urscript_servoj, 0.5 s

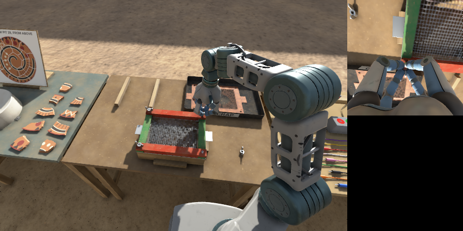R joints 39 -72 23 90 0 66 -21, 537 120 117, 0 0 -100, 59 81 1, 14, tips 0 -16 155, 17 0 155, 0 17 155, -16 0 155. Torso joints 520. Base. Head 9 50. Camera 16 175 688, 64 10 -77, 16 -99 0
servoj([0.6854, -1.2573, 0.4028, 1.5756, -0.0021, 1.1567, -0.3678])
rq_move(232)
set_thumb([0.000, -0.016, 0.155])
set_index([0.017, 0.000, 0.155])
set_middle([0.000, 0.017, 0.155])
set_ring([-0.016, 0.000, 0.155])
set_torso([0.520])
set_base([0.000, 0.000, 0.0000])
set_head([0.1563, 0.8722])

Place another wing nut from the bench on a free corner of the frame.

servoj([0.6892, -1.2617, 0.4141, 1.5911, -0.0041, 1.1305, -0.3659])
rq_move(237)
set_index([0.016, 0.000, 0.154])
set_middle([0.000, 0.017, 0.154])
set_ring([-0.015, 0.000, 0.155])
